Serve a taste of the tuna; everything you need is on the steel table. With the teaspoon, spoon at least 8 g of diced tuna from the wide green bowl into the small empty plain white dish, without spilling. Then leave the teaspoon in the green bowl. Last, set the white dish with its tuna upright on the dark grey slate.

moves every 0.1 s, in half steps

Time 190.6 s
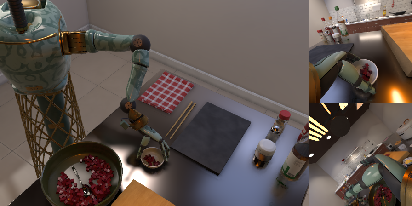C544 R383629412594488531530494405080t513490603i518589604m503590605e295649456 L509718411496582443400500508081t513508604i519413605m503415606e496648479

L500478503
L505462507
L511454512500496500500
L532458524500490500500
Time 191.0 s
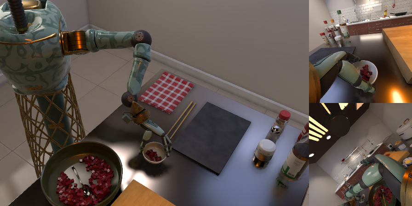C544 R384630412594488531531494405080t513490603i518589604m503590605e295649457 L511711412496582443400500506079t513507604i518415606m503416606e497646484

L556470536500486500500
L569484545500482500500
L572494547500480500500e501514530
L575498547498480499500e496474507
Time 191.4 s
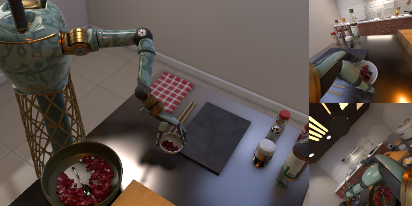C544 R384629412594488531531494405080t513490603i518589604m503590605e295649457 L527708421503582442400499493079t513507604i518415606m503416606e498650494

L577496548500480497500t501487503i498507502m502505500e493452486
L574496552501480498500e491454480
L573496550501480498500e491464474
L574494549501480498500e493476468
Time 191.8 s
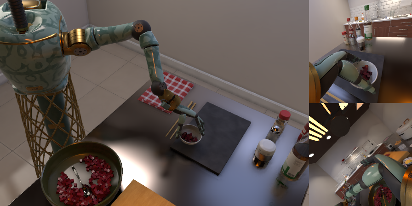C544 R384630412594488531530494405080t513490603i518589604m503590605e295649457 L544708431512582444402500479080t513508604i518414605m503416606e496640491

L572496547500478500500e496492473
L572496547500478500500e501506477
L571500546501480498500e502516476
L560510540500484497500
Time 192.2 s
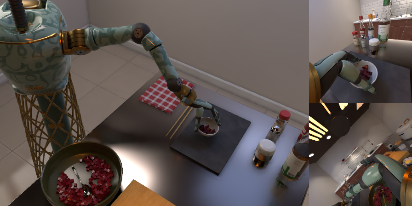C544 R384629412594488531530494405080t513490603i518589604m503590605e295649457 L561708441520582446407500464080t513508604i518414605m503416606e496640486

L545520530500488497500
L523522519500492500500
L505522509500496500500
L496514505
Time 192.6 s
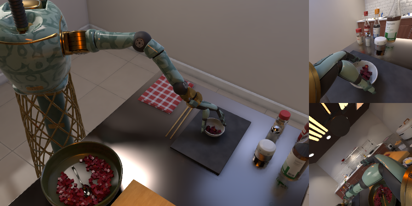C544 R384630412594488531530494405080t513490603i518589604m503590605e295649457 L566714444523582447408500460080t513508604i518414605m503416606e496647483

hold
hold
hold
hold
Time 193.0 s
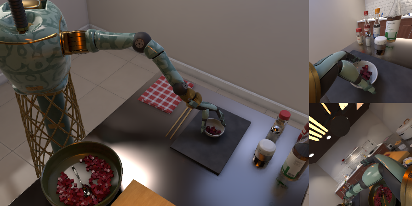C544 R384629412594488531530494405080t513490603i518589604m503590605e295649457 L566714444523582447408500460080t513508604i518414605m503416606e497648483

hold
L493496502
hold
hold
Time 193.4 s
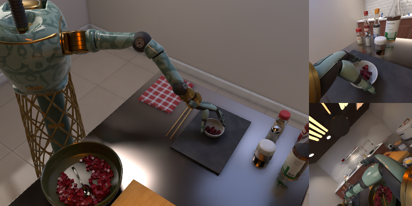C544 R384629412594488531530494405080t513490603i518589604m503590605e295649457 L566714443523582447408500460080t513508604i518414605m503416606e497647484

hold
L496504505
L496510505
L495510503
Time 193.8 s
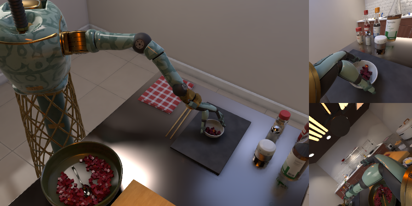C544 R384629412594488531530494405080t513490603i518589604m503590605e295649457 L566715444523582447408500460080t513508604i518414605m503416606e497648483

L495508503
Lt500487503i497508502m502506500
hold
hold
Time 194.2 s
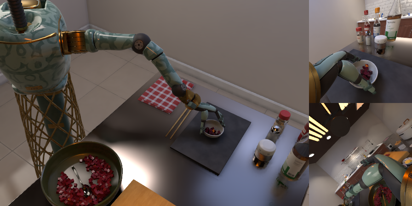C544 R383629412594488531530494405080t513490603i518589604m503590605e295649456 L566715444524582447408501460081t514508604i518413605m504416606e497649483

hold
hold
L500500503500500500500
hold
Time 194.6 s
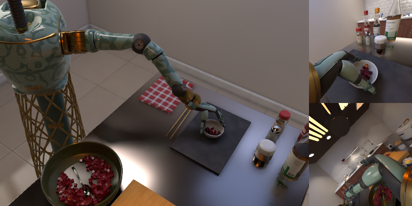C544 R383629412594488531530494405080t513490603i518589604m503590605e295649456 L566715444524582447408501460081t514508604i518414605m504416606e497649483

hold
hold
hold
L497498503
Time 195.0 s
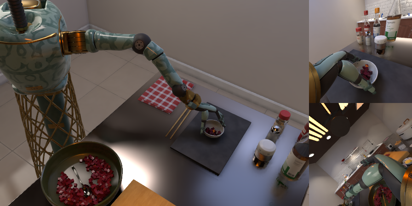C544 R383629412594488531530494405080t513490603i518589604m503590605e295649456 L566715444524582447408501460081t514508604i518414605m504416606e497649483

hold
hold
hold
Lt498487503i498508502
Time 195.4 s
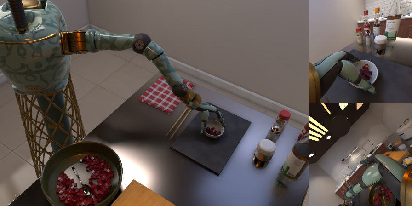C544 R384629412594488531530494405080t513490603i518589604m503590605e295649456 L566715444524582447408501460080t514508604i518414605m504416606e497649483

hold
hold
L496498502
hold
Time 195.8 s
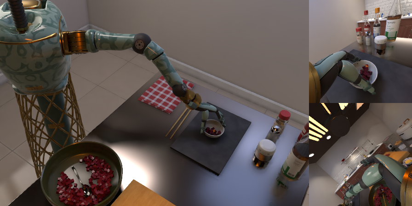C544 R384629412594488531530494405080t513490603i518589604m503590605e295649456 L566715444524582447408501460081t512508604i518414605m504416606e497649483

Lt500492502i499505501m501504500
Lt500498500i500501500m500501500
Lt500501500i500499500m500499500
Lt500502499i500497499m500497500
Lt500503499i499495498m500496500
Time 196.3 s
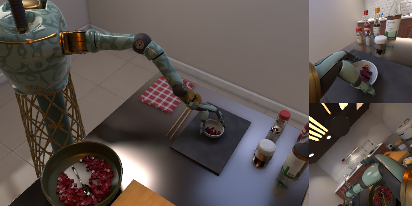C544 R384629412594488531531494405080t513490603i518589604m503590605e295649457 L566715444524582447408501460081t512510603i518413605m504415606e497649483

Lt500505498i499493497m500492498
Lt501508496i500491495m500490496
hold
Li500493496m500495497
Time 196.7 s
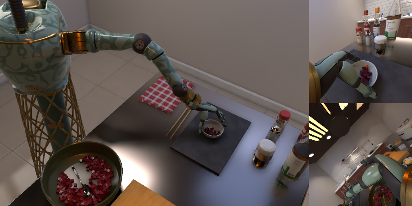C544 R384629412594488531530494405080t513490603i518589604m503590605e295649457 L566715444524582447408500460081t513517600i518408603m504405603e497649483

Li500495497
Li500496497
Li500496497
hold
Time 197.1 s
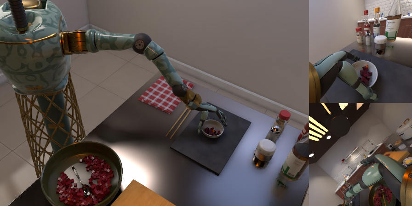C544 R384629412594488531530494405080t513490603i518589604m503590605e295649457 L566715444524582447408500460081t513518599i518406602m504403601e497649483

hold
hold
hold
L495494506
L491484514
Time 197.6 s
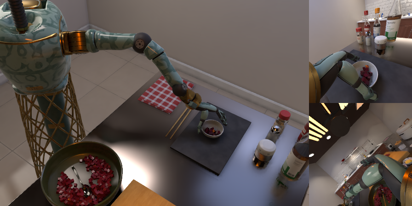C544 R384629412594488531530494405080t513490603i518589604m503590605e295649457 L566715444524582448408501460081t513518599i517406602m504403601e497649484

L487474518500500503500
L485464521
L485454524
L484448526
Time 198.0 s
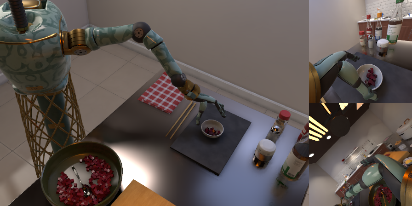C544 R384629412594488531531494405080t513490603i518589604m503590605e295649457 L564706448522582447408499460081t513518599i517406602m504403601e496641488

L479444525e478440498
L474436522e469430484
L471432520e461428481
L469436516e460438482
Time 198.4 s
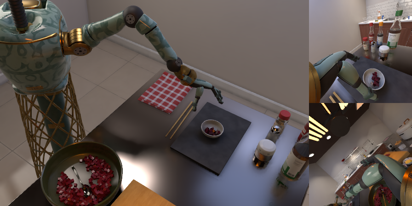C544 R384629412594488531530494405080t513490603i518589604m503590605e295649457 L560694452523582447408499460081t513518599i517406602m504403601e489626487

L473448511
L481468507
L491484505
L496494505
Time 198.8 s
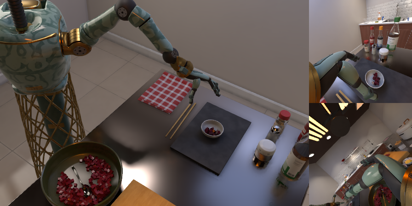C544 R383629412594488531530494405080t513490603i518589604m503590605e295649456 L556686454523582447409499460081t513518599i517406602m504403601e484619486

hold
hold
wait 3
L497500500
hold
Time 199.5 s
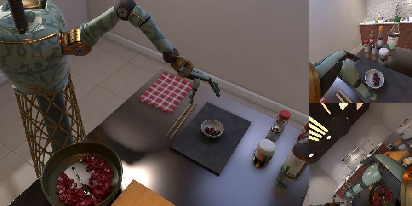C544 R384629412594488531530494405080t513490603i518589604m503590605e295649456 L556686454522582448408499460081t513518599i517406602m504403601e484618486

hold
hold
hold
hold
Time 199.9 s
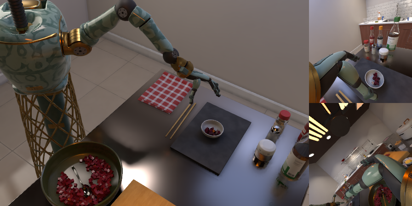C544 R384629412594488531530494405080t513490603i518589604m503590605e295649456 L556686453522582448408499460081t513518599i517406602m504403601e484619486

hold
hold
hold
hold
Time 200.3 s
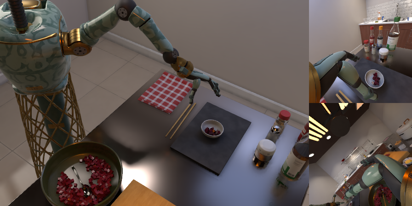C544 R384629412594488531530494405080t513490603i518589604m503590605e295649456 L556686454522582448408499460081t513518599i517406602m504403601e484619486

done
